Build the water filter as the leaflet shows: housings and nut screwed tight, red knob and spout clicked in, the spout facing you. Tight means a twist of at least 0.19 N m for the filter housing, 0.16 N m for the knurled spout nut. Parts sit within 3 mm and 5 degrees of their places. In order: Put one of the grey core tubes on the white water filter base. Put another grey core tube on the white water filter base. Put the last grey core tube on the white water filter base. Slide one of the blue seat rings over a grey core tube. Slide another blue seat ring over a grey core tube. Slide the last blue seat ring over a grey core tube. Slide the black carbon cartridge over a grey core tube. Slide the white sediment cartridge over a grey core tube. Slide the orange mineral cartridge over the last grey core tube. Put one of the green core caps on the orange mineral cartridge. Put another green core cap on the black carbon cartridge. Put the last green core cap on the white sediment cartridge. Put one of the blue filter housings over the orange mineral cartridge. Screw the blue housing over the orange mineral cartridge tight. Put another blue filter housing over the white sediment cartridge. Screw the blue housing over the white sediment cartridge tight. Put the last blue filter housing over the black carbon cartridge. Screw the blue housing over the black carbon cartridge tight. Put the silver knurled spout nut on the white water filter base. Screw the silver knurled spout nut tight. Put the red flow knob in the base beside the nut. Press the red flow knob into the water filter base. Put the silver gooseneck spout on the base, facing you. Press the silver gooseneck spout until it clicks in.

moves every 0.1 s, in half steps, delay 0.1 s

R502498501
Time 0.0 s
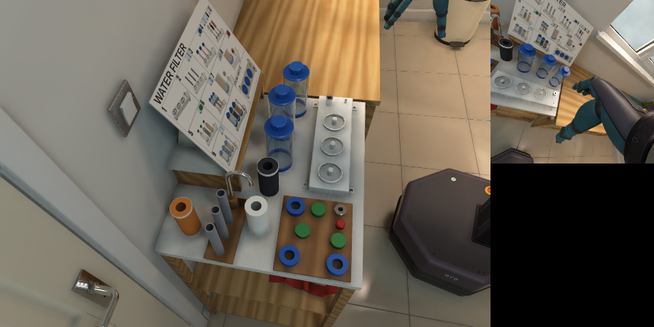C555 R587626426500600500410500544096t515488623i521606624m504606625r487607622l472604602e690530417

B502503502
B506510506
B512521511
B518532517
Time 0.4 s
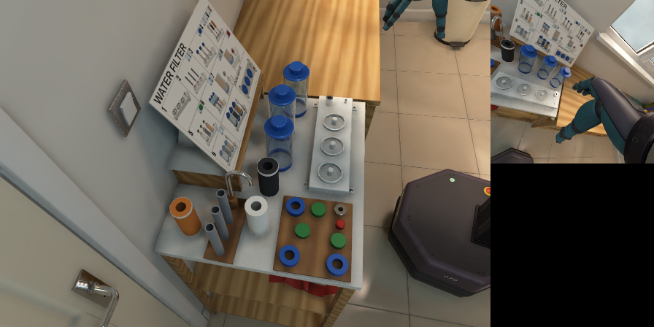C555 R585625424500600500410500543096t515488623i521606624m504606625r487607622l472604602e688530416

B523542523
B527549528
B530555530
B532559532
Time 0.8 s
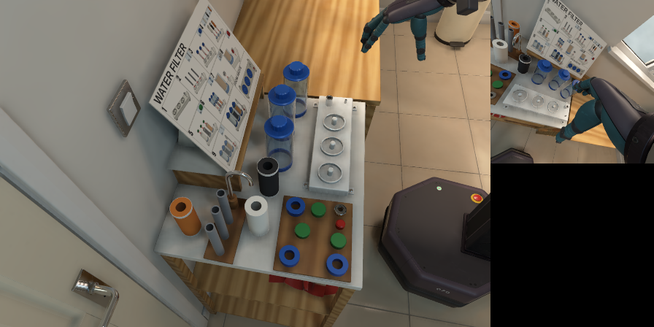C555 R567626404500600500407500537096t515488623i521606624m504606625r487607622l472604602e673530405

B533561534
B533561534
B532559533
B530554530
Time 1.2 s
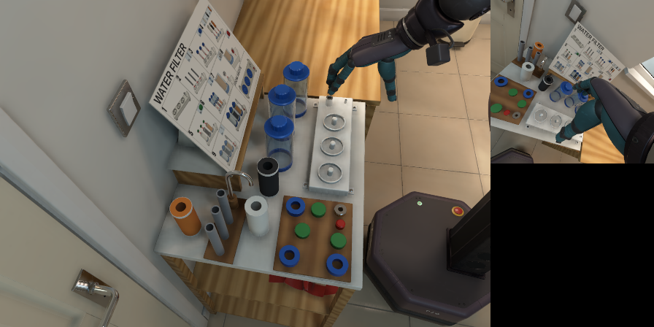C555 R545626374500600500404500528096t515488623i521606624m504606625r487607622l472604602e651530385

B527548527
B522540523
B517532518
B512522512
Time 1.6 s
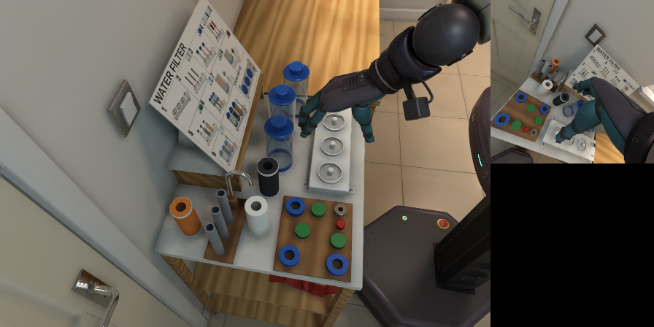C555 R531626349500600500402500521096t515488623i521606624m504606625r487607622l472604602e635530367

B507511506
hold
hold
hold
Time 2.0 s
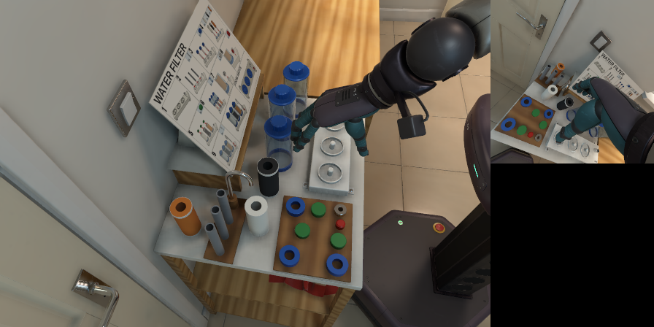C555 R528626344500600500402500519096t515488623i521606624m504606625r487607622l472604602e630530362

hold
hold
hold
hold
